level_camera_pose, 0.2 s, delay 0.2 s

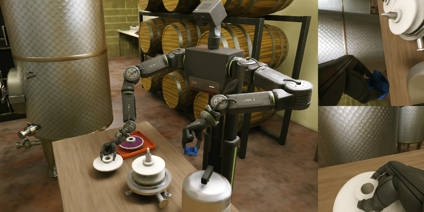R -273 733 1083, -4 68 -73, -100 0 5, 31, tips 13 9 105, 12 68 105, 5 37 55, -8 33 50, -18 33 45. L 108 498 790, -13 71 -69, 98 0 -19, 14, tips 13 -19 104, 13 -54 105, 5 -38 53, -9 -36 47, -19 -35 43. Camera 802, 0 38 92, 100 1 0
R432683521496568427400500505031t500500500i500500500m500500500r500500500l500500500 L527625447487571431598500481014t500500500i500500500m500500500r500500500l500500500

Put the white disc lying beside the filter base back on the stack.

R432682521496568427400500505016t501528494i503472493m500501498r500500499l500501499 L527625447487571431598500481000t501485496i502516495m500500501r500501500
